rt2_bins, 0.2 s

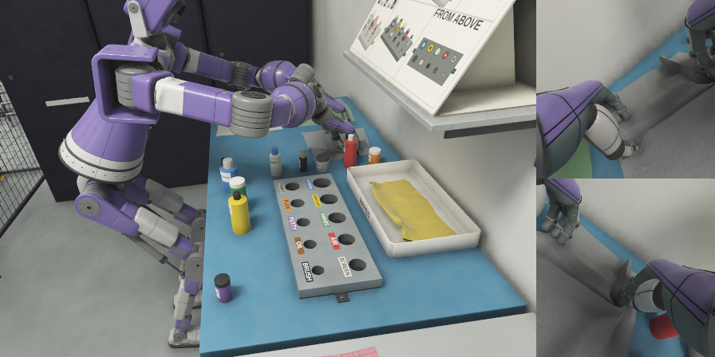R 626 -102 15, 0 0 -100, 100 1 0, 0, tips 9 62 118, 22 55 124, 4 75 124, -13 65 122. L 648 58 15, 1 0 -100, -99 11 -1, 38, tips 15 -21 124, 21 -73 125, 4 -76 125, -12 -72 122. Base. Camera 326 -1164 597, 5 85 -52, 99 -11 -8

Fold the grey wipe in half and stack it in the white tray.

0 128 128 128 128 128 128 255 128 128 128 128 128 128 128 128 128 128 128 128 128 128 128 128 128 128 169 128 127 128 128 128 128 128 125 128 128 130 128 128 128 128
